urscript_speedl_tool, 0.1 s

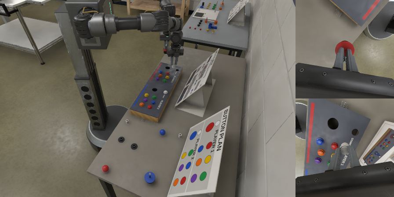R 185 768 1142, 0 100 0, 99 0 17, 21. L 143 756 1348, 0 100 0, -100 0 -1, 8. Base. Camera 907, -1 70 71, 100 1 0

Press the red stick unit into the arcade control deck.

speedl(in_tool([0.002, 0.007, 0.003, 0.00, 0.00, 0.00]), a=5) # right
rq_move(254) # right
speedl(in_tool([-0.002, -0.005, 0.002, 0.00, 0.00, 0.00]), a=5) # left
rq_move(255) # left
set_base([0.114, 0.001, 0.17])
